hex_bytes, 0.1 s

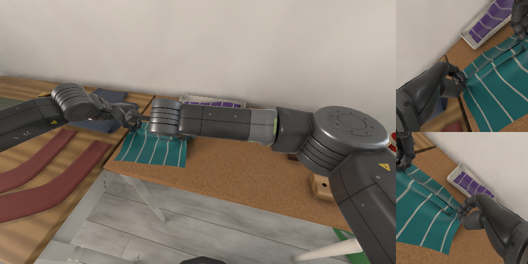R -63 409 348, 0 100 1, 22 -1 98, 0, tips 18 51 120, 24 66 125, 6 61 125, -10 43 56, -22 41 51. L -253 410 404, 0 100 2, -33 2 -94, 0, tips 18 -53 119, 23 -65 124, 6 -57 124, -10 -43 56, -22 -42 51. Base. Head 12 36. Camera 453, -3 73 68, 100 4 0

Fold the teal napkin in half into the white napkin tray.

8057FE833800800800FFF800800800800800800800800800800800800800800800800800800800800800FFF800800800800800800800800800800800800800800800800800800800800
